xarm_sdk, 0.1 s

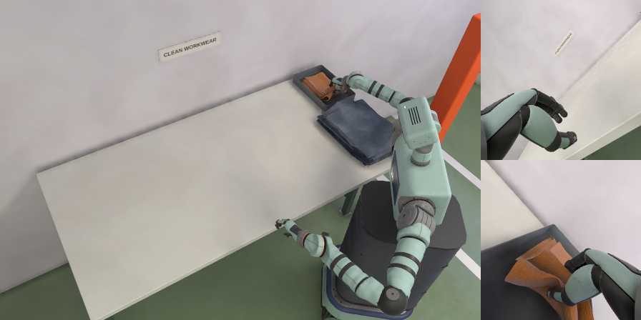R 321 -756 61, 12 -14 -98, 64 -75 19, 7, tips 13 27 105, 17 47 105, 4 47 104. L 520 228 133, 41 -30 -86, -70 51 -50, 26, tips 13 -20 104, 18 -59 106, 4 -59 105. Base. Camera 590 1148 1554, 8 -66 -75, -99 -15 3
right.set_servo_cartesian([320.7, -755.7, 61.1, 169.3, 0.2, 40.2])
right.set_gripper_position(76)
right.move_thumb(13.2, 27.1, 104.8)
right.move_index(17.4, 46.9, 105.2)
right.move_middle(3.9, 47.1, 104.3)
left.set_servo_cartesian([520.3, 227.8, 132.6, -149.8, 0.0, -126.4])
left.set_gripper_position(273)
left.move_thumb(12.7, -20.3, 104.3)
left.move_index(17.9, -59.0, 105.6)
left.move_middle(3.6, -58.5, 105.0)
base.move(0.0, 0.0, 0.0)

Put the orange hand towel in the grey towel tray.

right.set_servo_cartesian([318.2, -753.6, 54.1, 171.5, -0.2, 40.2])
right.set_gripper_position(0)
right.move_thumb(15.2, 48.3, 96.8)
right.move_index(16.5, 35.4, 100.2)
right.move_middle(4.0, 41.8, 102.0)
left.set_servo_cartesian([520.3, 227.8, 132.7, -149.8, -0.1, -126.4])
left.set_gripper_position(270)
left.move_thumb(12.8, -20.0, 104.3)
left.move_index(17.9, -59.1, 105.6)
left.move_middle(3.7, -58.6, 105.0)
base.move(0.0, -0.1, 0.0)
